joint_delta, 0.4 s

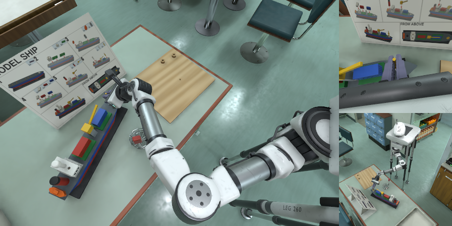R joints -52 100 100 101 130 52 -72, 921 24 1000, 77 3 -64, 3 -100 0, 6. Torso joints 672. Base. Camera 556 268 1625, 13 -40 -91, -92 -38 3

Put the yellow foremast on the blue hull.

R499501498501493501503516 B500500500
